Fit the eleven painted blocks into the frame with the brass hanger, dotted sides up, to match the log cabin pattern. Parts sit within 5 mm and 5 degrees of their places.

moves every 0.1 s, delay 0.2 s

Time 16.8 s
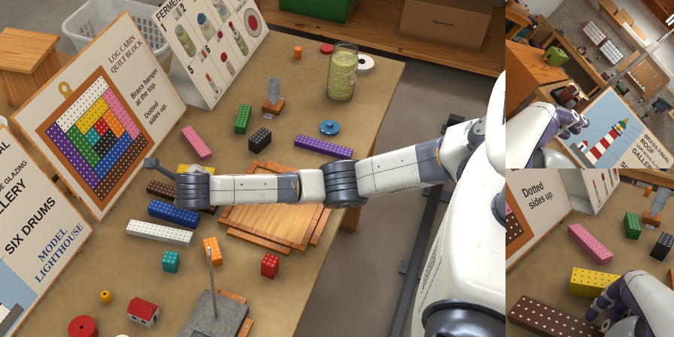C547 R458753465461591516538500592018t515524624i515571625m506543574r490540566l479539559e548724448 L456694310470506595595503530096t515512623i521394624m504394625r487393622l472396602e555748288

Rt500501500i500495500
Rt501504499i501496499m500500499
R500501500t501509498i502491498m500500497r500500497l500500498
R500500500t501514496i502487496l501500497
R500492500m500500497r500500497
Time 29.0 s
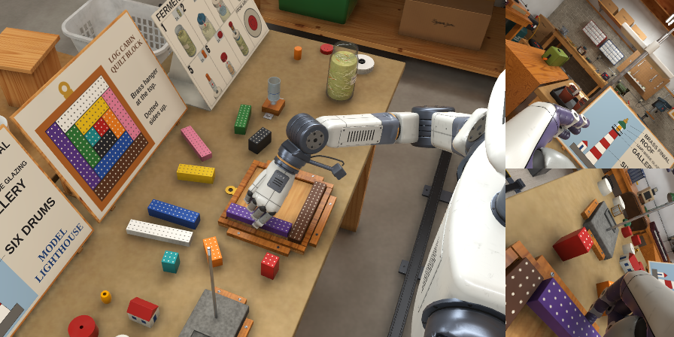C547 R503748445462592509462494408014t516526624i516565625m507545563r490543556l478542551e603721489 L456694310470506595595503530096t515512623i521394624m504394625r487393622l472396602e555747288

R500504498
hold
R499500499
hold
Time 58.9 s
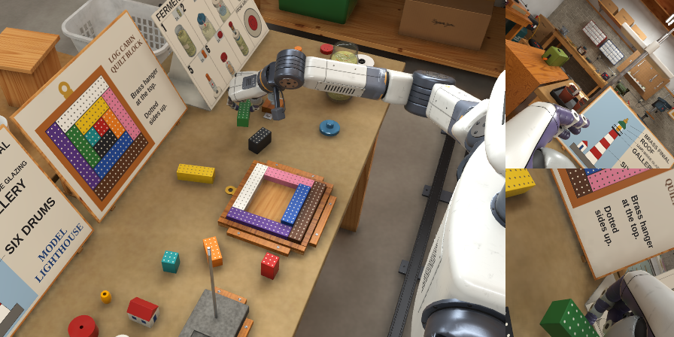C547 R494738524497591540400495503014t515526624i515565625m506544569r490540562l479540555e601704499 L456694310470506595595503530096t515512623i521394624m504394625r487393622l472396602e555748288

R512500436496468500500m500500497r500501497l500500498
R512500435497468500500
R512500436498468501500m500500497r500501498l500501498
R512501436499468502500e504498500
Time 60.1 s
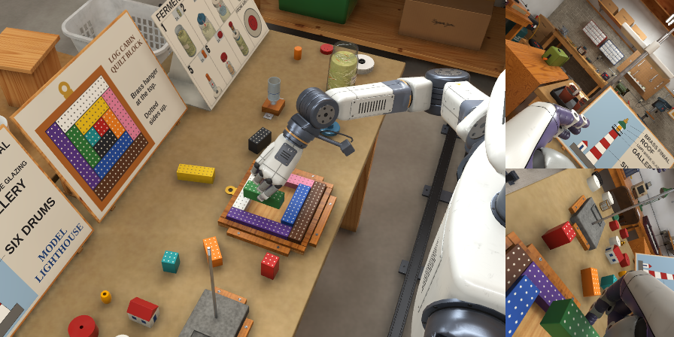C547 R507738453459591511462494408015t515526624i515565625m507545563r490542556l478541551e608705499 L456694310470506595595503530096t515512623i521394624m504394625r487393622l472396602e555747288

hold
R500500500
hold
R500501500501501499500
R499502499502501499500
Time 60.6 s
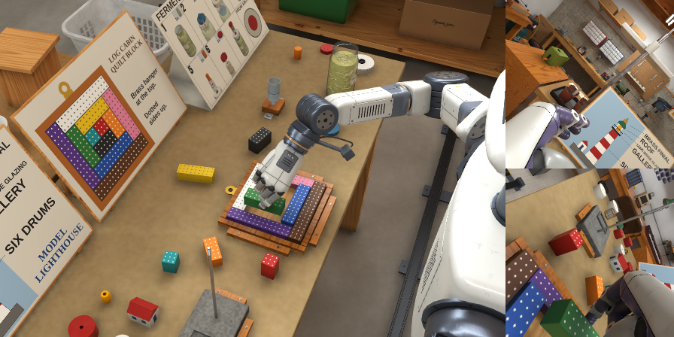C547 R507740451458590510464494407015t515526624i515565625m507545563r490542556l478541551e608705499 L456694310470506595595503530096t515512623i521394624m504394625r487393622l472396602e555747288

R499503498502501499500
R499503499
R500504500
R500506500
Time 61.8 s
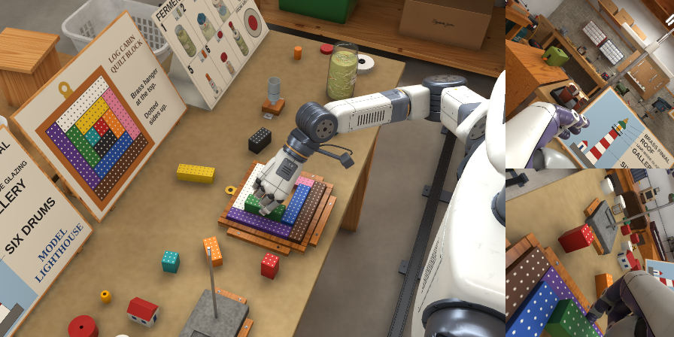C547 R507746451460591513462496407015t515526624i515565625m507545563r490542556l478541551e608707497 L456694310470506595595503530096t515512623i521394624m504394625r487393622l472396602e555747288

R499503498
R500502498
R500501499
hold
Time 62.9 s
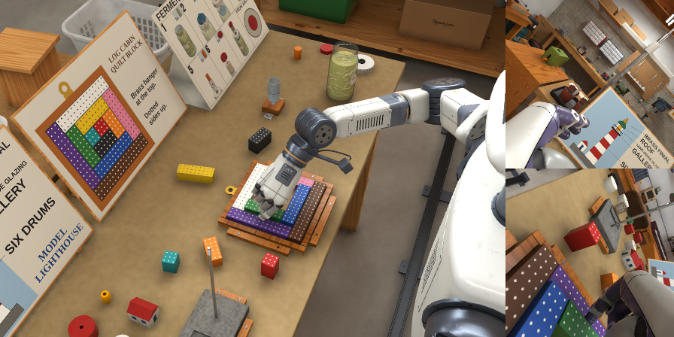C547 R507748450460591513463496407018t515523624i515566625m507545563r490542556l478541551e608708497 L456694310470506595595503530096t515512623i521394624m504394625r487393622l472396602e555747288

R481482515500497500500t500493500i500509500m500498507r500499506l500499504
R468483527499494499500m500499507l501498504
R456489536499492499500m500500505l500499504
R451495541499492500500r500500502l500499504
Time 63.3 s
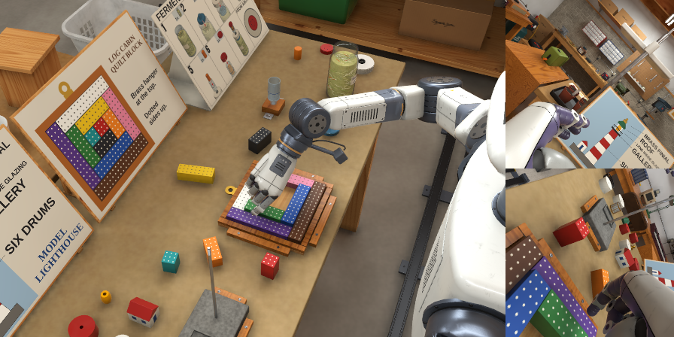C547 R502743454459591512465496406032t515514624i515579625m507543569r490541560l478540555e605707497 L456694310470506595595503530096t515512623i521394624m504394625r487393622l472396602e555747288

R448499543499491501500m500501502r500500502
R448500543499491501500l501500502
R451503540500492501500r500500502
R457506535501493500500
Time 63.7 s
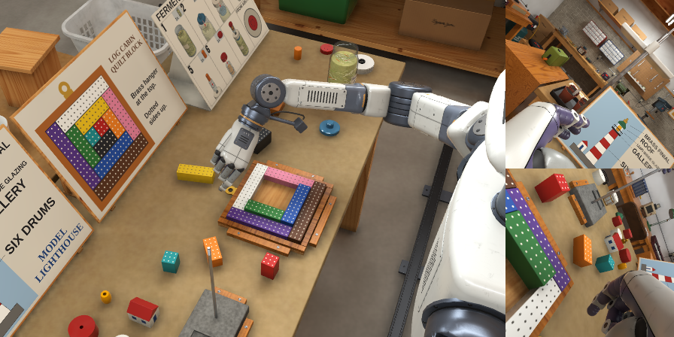C547 R482741470458591504477494403033t515514624i515579625m507544574r490541564l478539559e587708494 L456694310470506595595503530096t515512623i521394624m504394625r487393622l472396602e555747288

R470509525501495500500r500500502
R483510515501497500500
R494508507
hold
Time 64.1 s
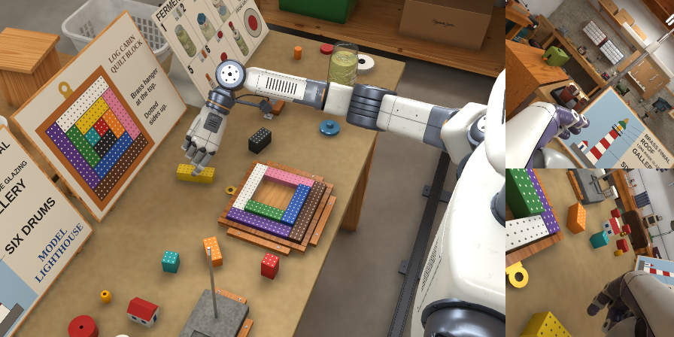C547 R466743482458591500486493401033t515514624i515579625m507544574r490541566l479539560e565704487 L456694310470506595595503530096t515512623i521394624m504394625r487393622l472396602e555747288

hold
hold
hold
R500509501t500505500i500495500
R499516502500501501500
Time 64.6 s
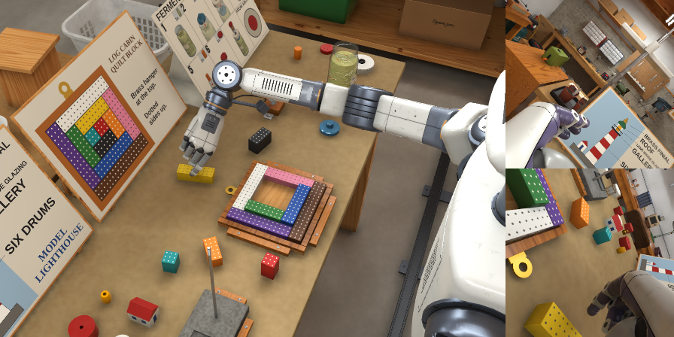C547 R466744483458591500487494401033t515514624i515579625m507544574r490541566l479539560e563703485 L456694310470506595595503530096t515512623i521394624m504394625r487393622l472396602e555747288

R499518501t500505500i500495500
R499513500t500504500i500496500
Rt500504500i500496500
Rt500504500i500496500
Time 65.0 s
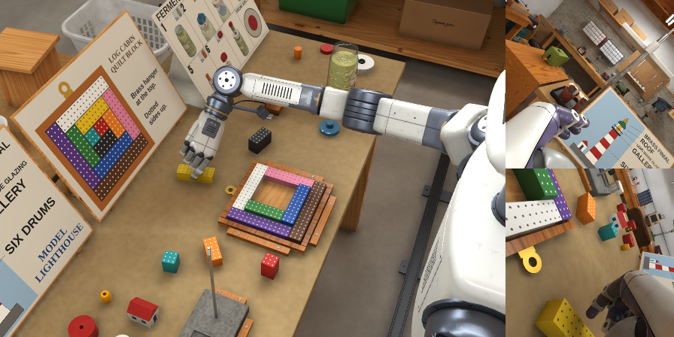C547 R465749484457590501486494401027t515518625i515574625m507544574r490541566l479539560e562705484 L456694310470506595595503530096t515512623i521394624m504394625r487393622l472396602e555747288

R500500500t500505500i500496500
Rt500505500i500496500
Rt500505500i500496500
Rt500505500i500496500
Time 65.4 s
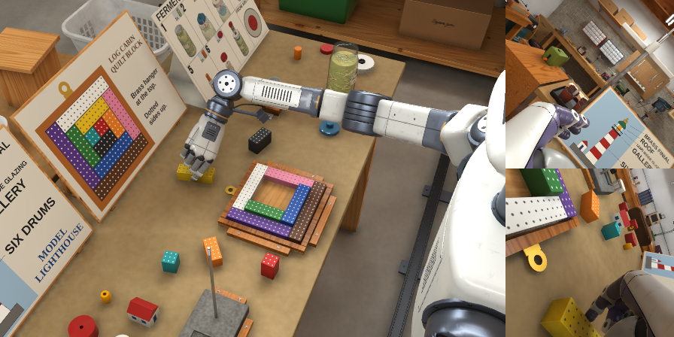C547 R465751483457590501486494401020t515523625i515570625m507544574r490541566l479539560e562706484 L456694310470506595595503530096t515512623i521394624m504394625r487393622l472396602e555747288

Rt500501500i500499500
R500499500t500506498i501494498r500500499l500501499
R500493500t501511497i502489497m500500497r500500497l500500498
R501484500500502499500t501515496i502486496l501500497
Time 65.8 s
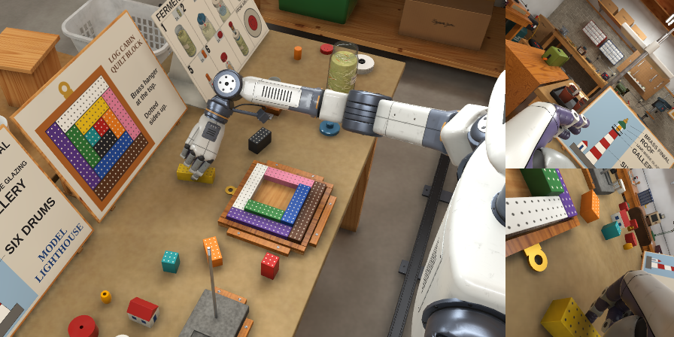C547 R465751483457590501486494401016t515526625i515568626m507544574r490541566l479539560e562706484 L456694310470506595595503530096t515512623i521394624m504394625r487393622l472396602e555747288

R505471498499506498500m500500497r499500497l501500497e512492513
R510463495497512496500m500500497r499500497
R517469493496521494500m500500497l500500497
R521480490496529493500m500500497r500500497
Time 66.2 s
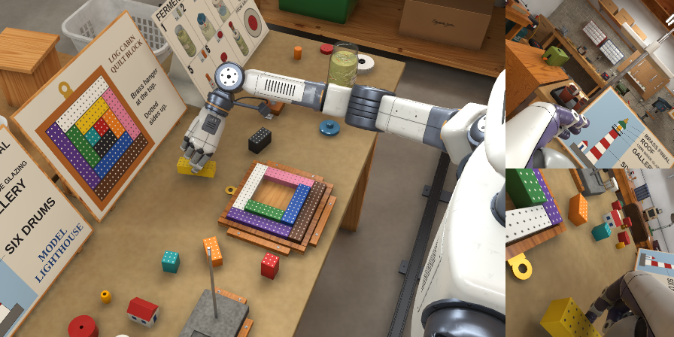C547 R467743483459591502480494402014t515527624i516566625m507544571r490541563l480539556e564704486 L456694310470506595595503530096t515512623i521394624m504394625r487393622l472396602e555747288

R524491489496533493500
R525496488496533494500m500500497r500501497l500501498
R525499487498534495500
R525500487499534496500
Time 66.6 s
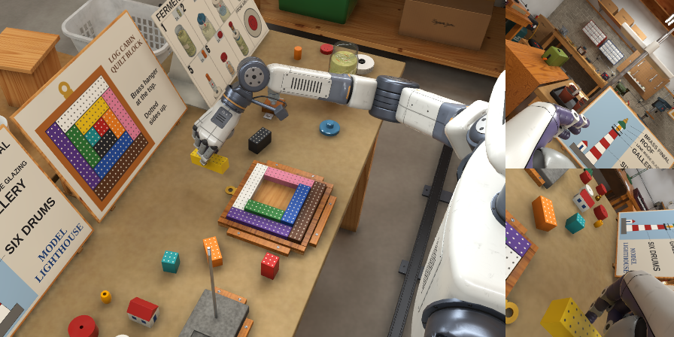C547 R476736480471595512443493418014t515527624i516566625m507544567r490540560l479539554e579704494 L456694310470506595595503530096t515512623i521394624m504394625r487393622l472396602e555748288

R524500487500534497500m500500497r500501498l500501499
R524500488501534497500
R524500488503534498500
R524501488504534498500m500501499r500501499l500501499
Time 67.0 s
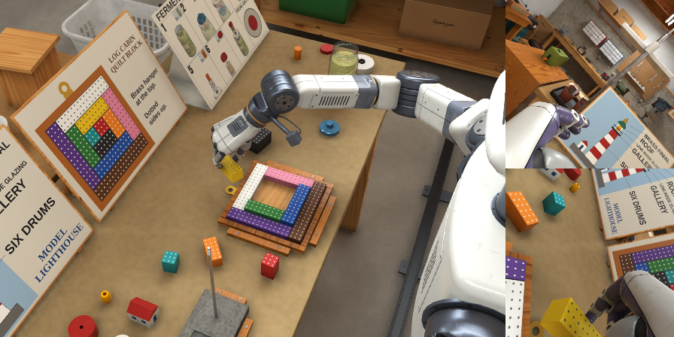C547 R486736475484596522412496453014t515527624i516566625m507544564r490542557l478540552e591704498 L456694310470506595595503530096t515512623i521394624m504394625r487393622l472396602e555747288

R524500488506535500500
R523501489507534501500
R523503489508533502500
R522506490508530501500
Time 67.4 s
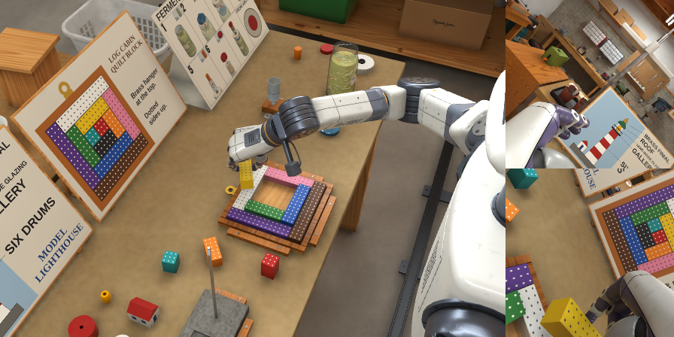C547 R497736471498594533400498498014t515527624i516566625m507545563r490543556l478542551e593707496 L456694310470506595595503530096t515512623i521394624m504394625r487393622l472396602e555747288

R516508492506522501500
R509510495504514500500
R504508498
R502504499501502499500
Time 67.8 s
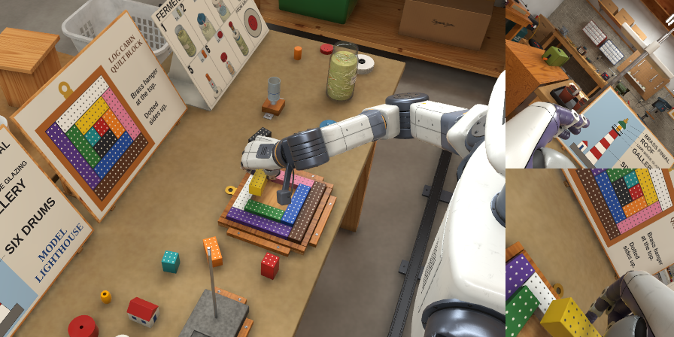C547 R505738468508591540406494533014t515527624i516566625m507545562r490543556l478542551e588714491 L456694310470506595595503530096t515512623i521394624m504394625r487393622l472396602e555748288

R500501500501500499500
hold
hold
R500501500500502499500
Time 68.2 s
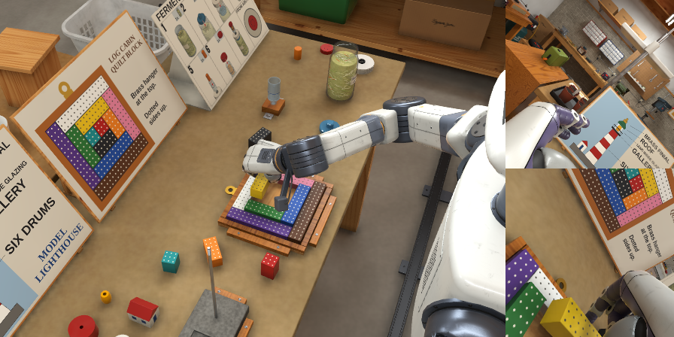C547 R506740467510591541407494536014t515527624i516566625m507545562r490543556l478542551e587716490 L456694310470506595595503530096t515512623i521394624m504394625r487393622l472396602e555747288

R501503500501503499500
R501504500
R500505500
R500505500
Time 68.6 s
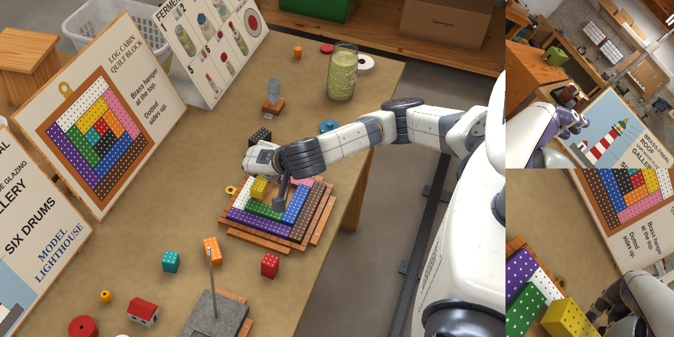C547 R506741467512590542408495539014t515527624i516566625m507545562r490543556l478542551e586716489 L456694310470506595595503530096t515512623i521394624m504394625r487393622l472396602e555748288

R500506500
R500506499
R499506499
R499506499
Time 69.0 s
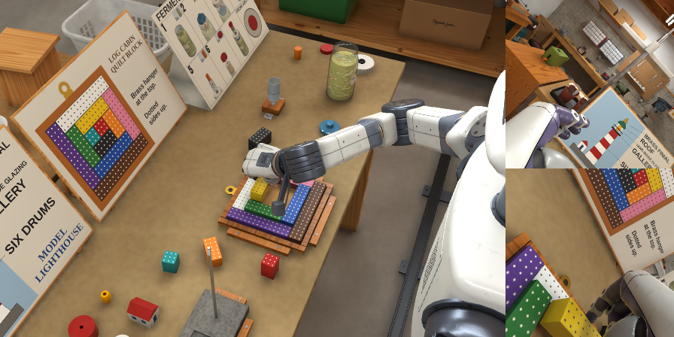C547 R506743467512590542408495539014t515527624i516566625m507545562r490543556l478542551e586717489 L456694310470506595595503530096t515512623i521394624m504394625r487393622l472396602e555748288

R500507500t502514497
R500509500
R500510500
R499508500
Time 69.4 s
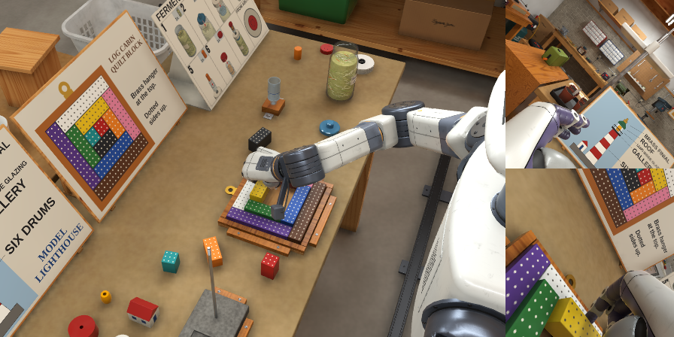C547 R506745467512590542408495539014t515527624i516566625m507545562r490543556l478542551e587718488 L456694310470506595595503530096t515512623i521394624m504394625r487393622l472396602e555748288

R498505500
R498502501
hold
hold
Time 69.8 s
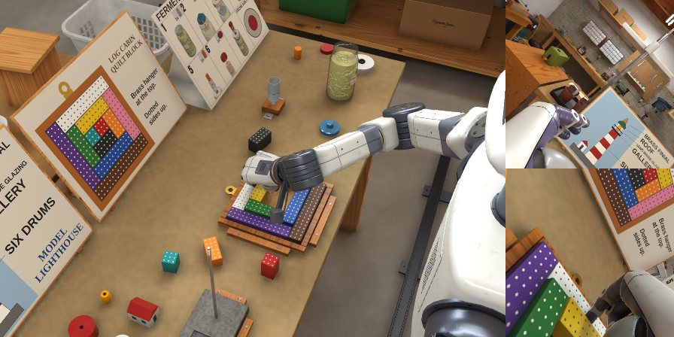C547 R505748467512590542408495539014t516527625i516566625m507545562r490543556l478542551e587719488 L456694310470506595595503530096t515512623i521394624m504394625r487393622l472396602e555747288

hold
R500500500499500500500t501507498i501494498
Rt501500500i500499500
Rt500498500i500502500
R500499500t500496500i500504500
R499493498500499500500t499489499i500511500m500499503r500499502l500499501e497495503
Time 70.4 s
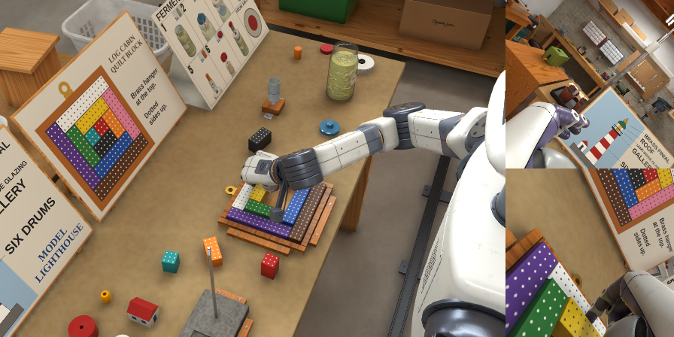C547 R505748467512590541408495539015t516526625i516567625m507545562r490543556l478542551e588719488 L456694310470506595595503530096t515512623i521394624m504394625r487393622l472396602e555748288

R496486494500497500500t499488499i500513500m500499506r500499504l501497503
R488482482499492500500t499492500i499508501l501498505
R480483469498486499500m500500506r500499506l501499503
R472488456497480498500i500499500m499500506l500500502
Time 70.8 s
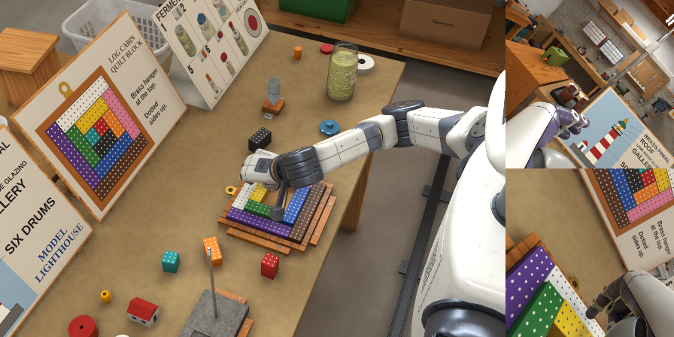C547 R504745467511590541407495537029t515517624i515577625m507544565r490542558l478540552e586717488 L456694310470506595595503530096t515512623i521394624m504394625r487393622l472396602e555747288

R467495448497475498500r500499505l500500502
R466499445498474498500m500500503r500500502e467500483
R467500446499474498500r500500502e467498482
R469502450500476499500l500500502e470498482
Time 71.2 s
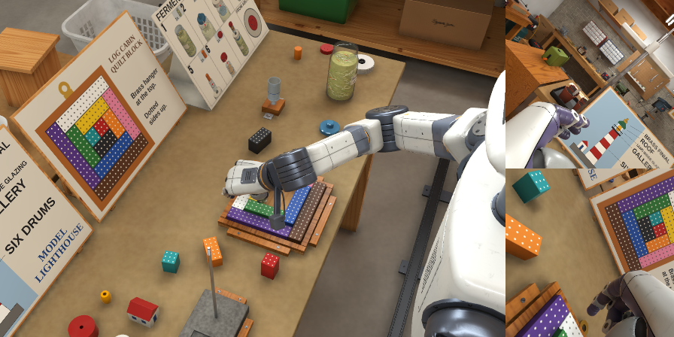C547 R494741450503592540401498512033t515514624i515579625m506544573r490541564l478539556e575718483 L456694310470506595595503530096t515512623i521394624m504394625r487393622l472396602e555747288

R473505457500479499500
R481509470500485499500
R489510483499492500500l501500501
R496508494
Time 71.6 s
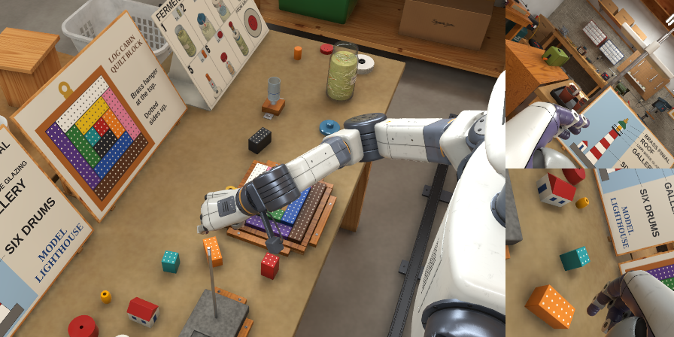C547 R481741430492592539402501479033t515514625i515579625m507544574r490541566l478539558e563717476 L456694310470506595595503530096t515512623i521394624m504394625r487393622l472396602e555748288

R499504498
R500501500500500500500l500500501
hold
hold
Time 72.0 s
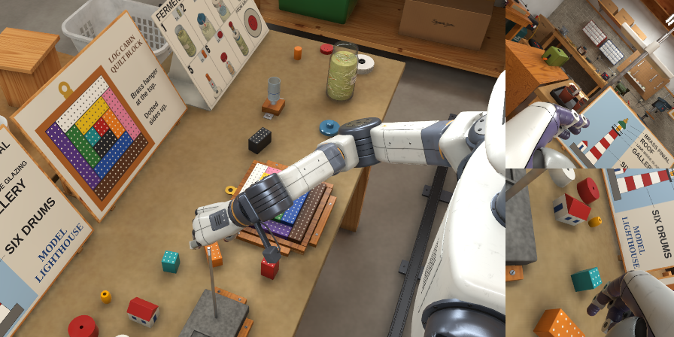C547 R478744425489592538404501472033t515514625i515579625m507544574r490541566l479539559e561718473 L456694310470506595595503530096t515512623i521394624m504394625r487393622l472396602e555748288

R499508500t500505500i500495500
R499516500500499500500
R500518500t500505500i500495500
R500513501t500505500i500495500
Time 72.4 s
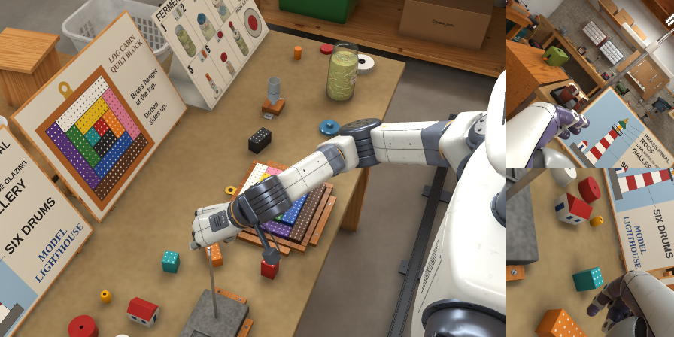C547 R478746425490592538404501472030t515516625i515577625m507544574r490541566l479539560e561718473 L456694310470506595595503530096t515512623i521394624m504394625r487393622l472396602e555748288

R500507500t500504500i500495500
Rt500504500
R500500500t500505500i500496500
Rt500505500i500496500
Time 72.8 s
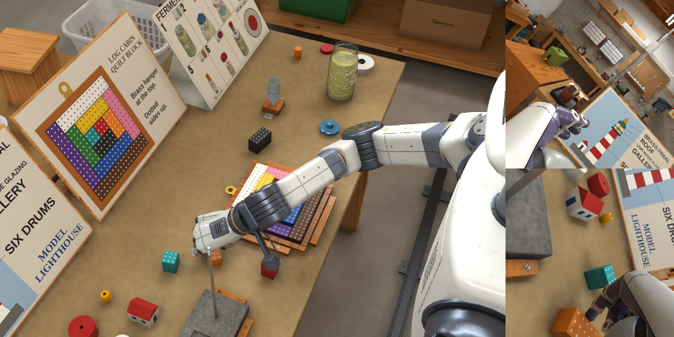C547 R478751425489592538404501471021t515522625i515571625m507544574r490541566l479539560e563720473 L456694310470506595595503530096t515512623i521394624m504394625r487393622l472396602e555748288

Rt500505500i500496500
Rt500502500i500495500
Rt500504499i500496499
R500499500t501509498i501491498m500500498r500500498l500500498
R500493500t501515496i502487496m500500497r500500497l501500497
R500485500t501515496m500500497
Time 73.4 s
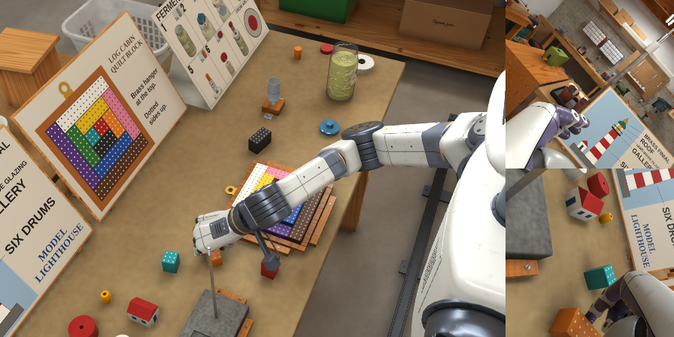C547 R478751425489592538404501471016t515525625i515567626m507544574r490541566l479539560e563720473 L456694310470506595595503530096t515512623i521394624m504394625r487393622l472396602e555748288

R502472503500499500500t501516496i502486496m500500497r500500497l501501497
R507465507500496500500m500500497r500500497
R519469520499489499500m500500497l500500498
R532481534498482499500m500500497r500500497l500500498e542479544
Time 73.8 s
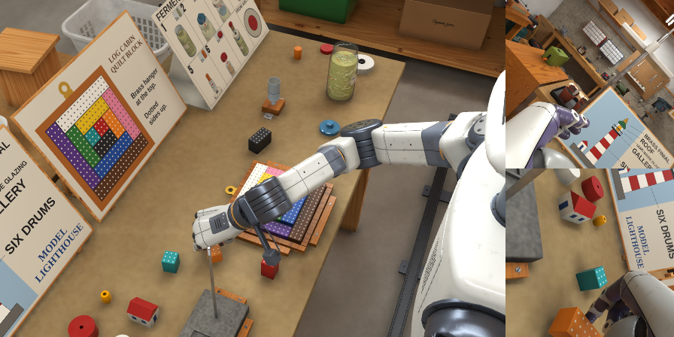C547 R478745426489592538404501471014t515527624i516566625m507544571r490540563l479539557e562718474 L456694310470506595595503530096t515512623i521394624m504394625r487393622l472396602e555748288

R540491543497477499500
R544497546498475499500m500500497r500500497l500501498
R544500546499474499500
R544500546499474500500m500500497r499501498l500501498
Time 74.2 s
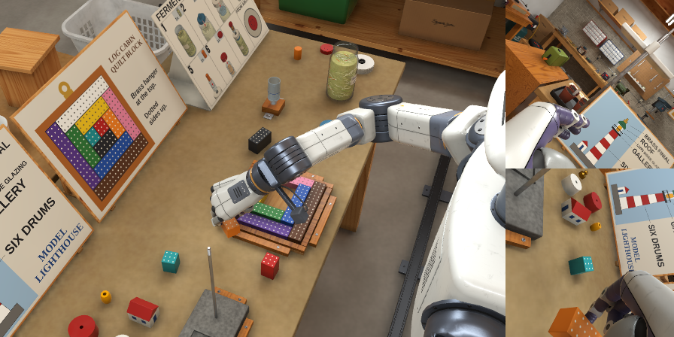C547 R489736437482593533413501450014t515527624i516566625m507544567r491540559l479540554e576710489 L456694310470506595595503530096t515512623i521394624m504394625r487393622l472396602e555748288

R544501547499473500500
R543501545500474501500
R539502542501477502500m500501499r500501499l500501499
R532504535501482502500
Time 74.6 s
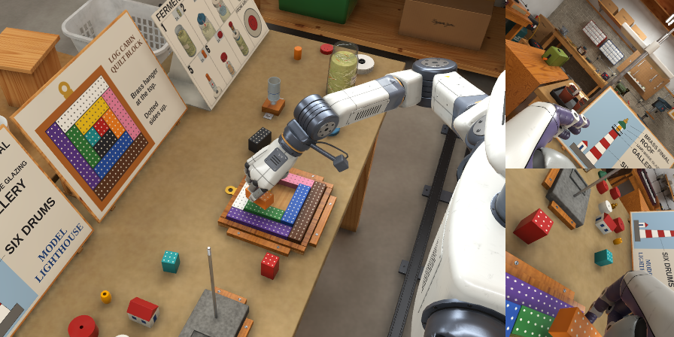C547 R506736455472593524437501422014t515527624i516566625m507544564r490541557l479541552e604696502 L456694310470506595595503530096t515512623i521394624m504394625r487393622l472396602e554748288

R520509522500488501500
R509511511500494500500r500502499
R502509504
hold
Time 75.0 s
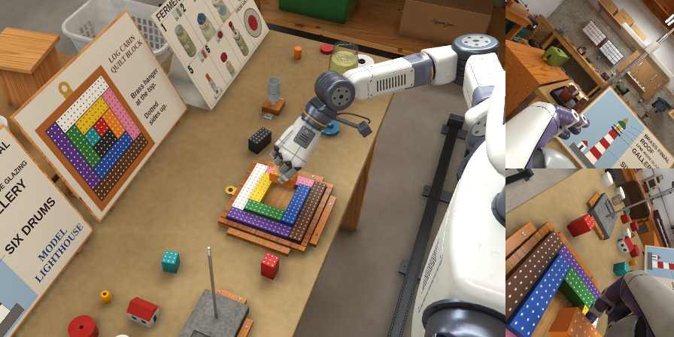C547 R518737469464592517459500409014t515527624i516566625m507545563r490542556l478542551e621685504 L456694310470506595595503530096t515512623i521394624m504394625r487393622l472396602e554748288

hold
hold
hold
hold
R500500499
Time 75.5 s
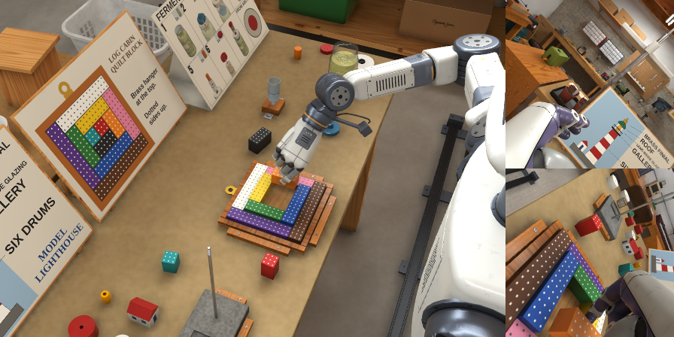C547 R519740470464592516461501408014t515527624i516566625m507545563r490543556l478542551e622685504 L456694310470506595595503530096t515512623i521394624m504394625r487393622l472396602e554748288

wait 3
R500501500
R500502501499500500500
R500503501
R500504500
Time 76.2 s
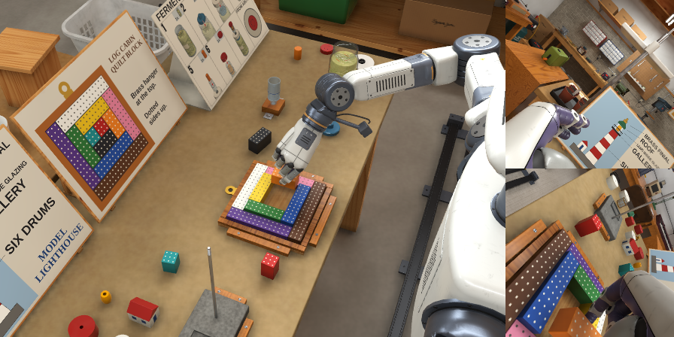C547 R519740469464592516461500408014t515527624i516566625m507545563r490543556l478542551e622685504 L456694310470506595595503530096t515512623i521394624m504394625r487393622l472396602e554748288

R500506499
R500508500
R500510500
R500511500
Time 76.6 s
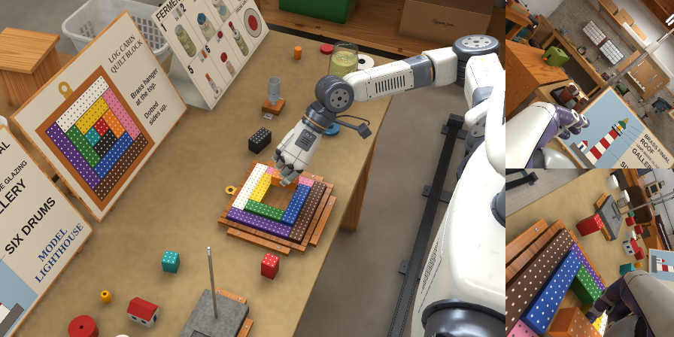C547 R519741469464592515461500408014t515527624i516566625m507545563r490543556l478542551e622686504 L456694310470506595595503530096t515512623i521394624m504394625r487393622l472396602e554748288

R500511500
R500510501
R501507501
R501504502
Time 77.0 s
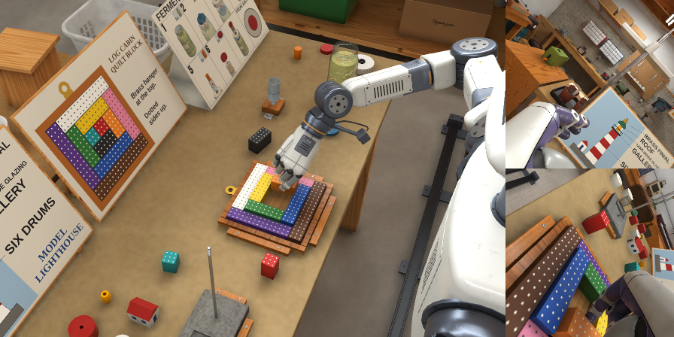C547 R519746469464592515461500408014t515527624i516566625m507545563r490543556l478542551e621688504 L456694310470506595595503530096t515512623i521394624m504394625r487393622l472396602e554748288

R501502502
hold
hold
R501501501
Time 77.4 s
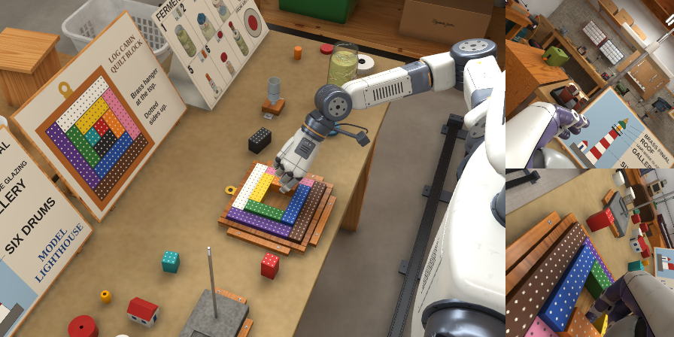C547 R519748470464592515461500408014t515527624i516566625m507545563r490543556l478542551e621688503 L456694310470506595595503530096t515512623i521394624m504394625r487393622l472396602e554748288

hold
R501501501
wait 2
Rt501507498i501492498
Rt500499500i500499500
Rt500497500i500502500
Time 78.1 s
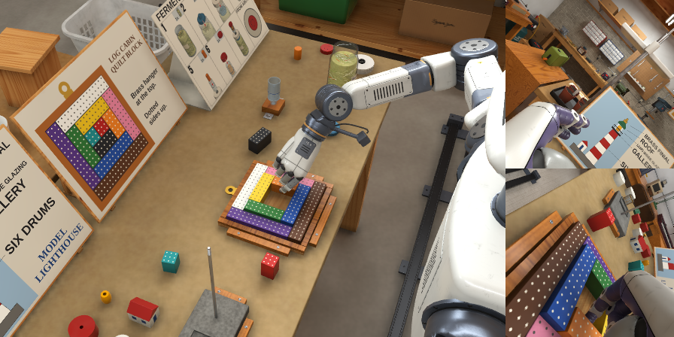C547 R519748470464592515461500408014t514528624i515567625m507545563r490543556l478542551e622688503 L456694310470506595595503530096t515512623i521394624m504394625r487393622l472396602e554748288

R500500501t500496500i500504500
R499494501499501500500t500489500i500510500m500499503r500499502l500499501
R499486503498503500500t501485500i500512500m500499507r500496504l501497503
R497477509493510501500t501490500i500508500m500498507r500499505l500499504
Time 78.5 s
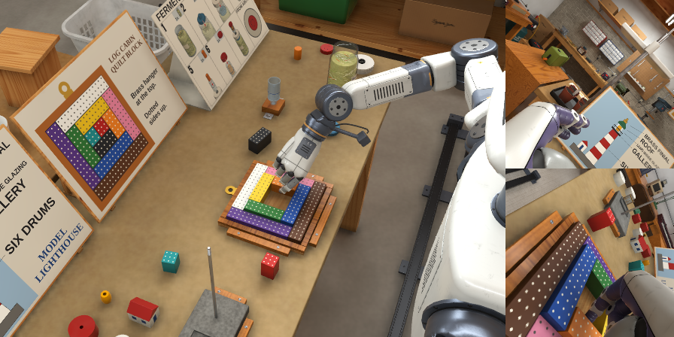C547 R520748470464592515461500408018t514525624i515570626m507545563r490543556l478542551e622688504 L456694310470506595595503530096t515512623i521394624m504394625r487393622l472396602e555748288

R494475515488517501500t501496500m500499507r500499503l500499503
R492481521484524501500m499500505r500500506l500501504
R491491525481527501500t500501500l501499504
R491497527480529501500r500499505l501499504
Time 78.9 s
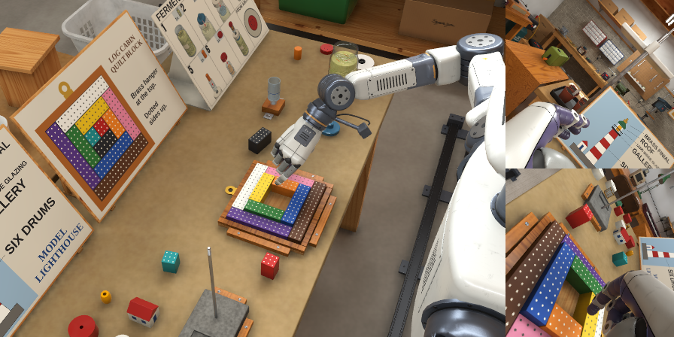C547 R518739475465593510446489417034t515513624i515580626m507543571r490541560l478540555e625683504 L456694310470506595595503530096t515512623i521394624m504394625r487393622l472396602e554748288

R491500527481530500500m500500501r500500502
R491500526482530498500
R491500526482530497500
R490500526482529496500
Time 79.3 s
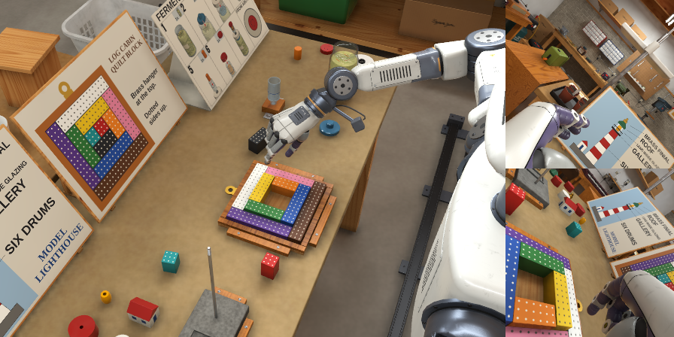C547 R515738483467594500421472445033t515514624i515580626m506544574r490540566l479539559e628682503 L456694310470506595595503530096t515512623i521394624m504394625r487393622l472396602e554748288

R490500527482529496500
R490500526482529495500
R491500526482530493500
R491500526482530492500
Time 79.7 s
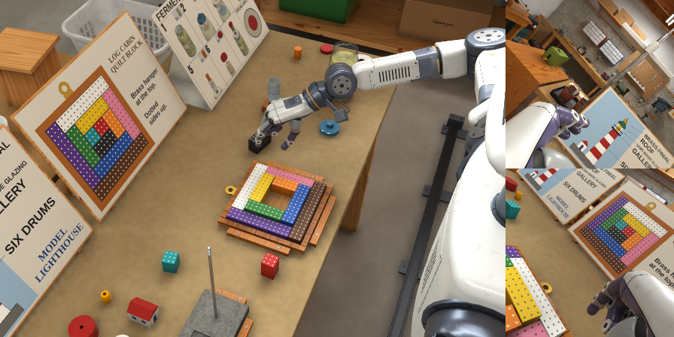C547 R511738494470595488405469490033t515514624i515580626m506543574r490540566l479539559e627682504 L456694310470506595595503530096t515512623i521394624m504394625r487393622l472396602e554748288

R491501526483530491500e487504502
R491503526484529491500
R491505524485527491500
R494508517489520493500
